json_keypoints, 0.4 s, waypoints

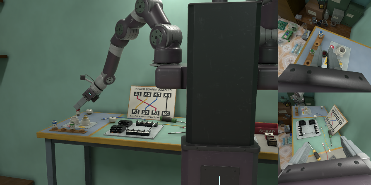R 272 -14 320, 45 71 -54, 89 -34 30, 94. L 294 653 124, -5 73 -69, 100 7 0, 19. Base. Camera -1103 137 416, 98 14 -15, 14 -99 -1
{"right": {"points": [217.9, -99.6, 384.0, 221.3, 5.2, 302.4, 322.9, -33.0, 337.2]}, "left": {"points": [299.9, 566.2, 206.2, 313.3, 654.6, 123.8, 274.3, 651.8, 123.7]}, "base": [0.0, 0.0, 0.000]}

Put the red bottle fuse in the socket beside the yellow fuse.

{"right": {"points": [218.8, -99.0, 383.8, 222.2, 5.8, 302.2, 323.8, -32.4, 336.9]}, "left": {"points": [369.1, 613.6, 197.3, 380.6, 700.8, 115.0, 360.6, 701.0, 114.8]}, "base": [-0.2, -0.2, 0.000]}
